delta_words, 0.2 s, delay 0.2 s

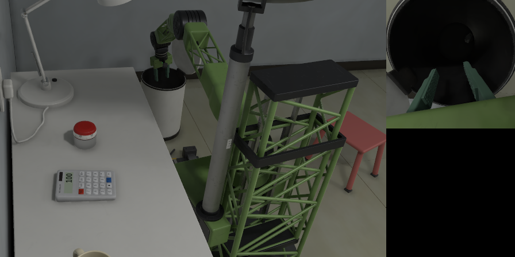R -11 1309 2260, 11 99 6, -84 12 -53, 56. Base. Camera 1650, 7 58 81, 99 -12 0

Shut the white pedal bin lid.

R up 16
